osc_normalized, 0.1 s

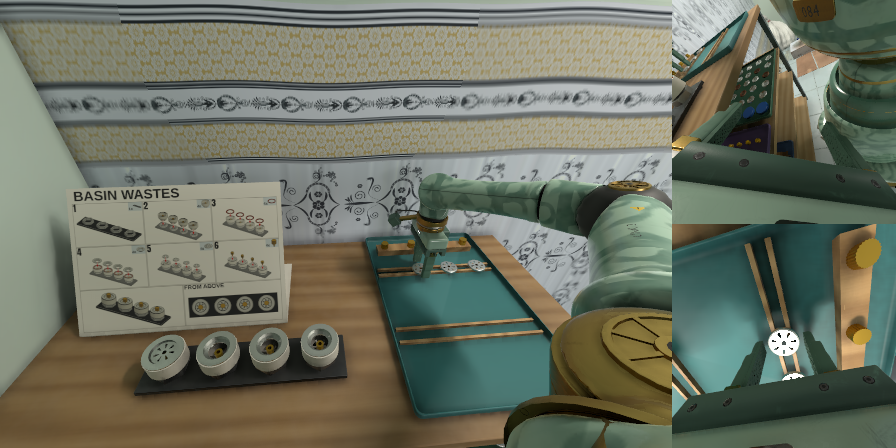R 414 -590 27, 0 0 -100, 79 -62 0, 52. L 272 37 -18, -35 -82 -45, -53 57 -63, 110. Base. Head -43 33. Camera 170 -61 504, 61 -57 -54, -68 -73 0

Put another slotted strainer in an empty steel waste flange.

[0.000, 0.000, 0.000, 0.000, 0.000, 0.000, 0.05, 0.000, 0.000, 0.000, 0.000, 0.000, 0.000, -1.00, 0.000, 0.000, 0.000, 0.000, 0.000]
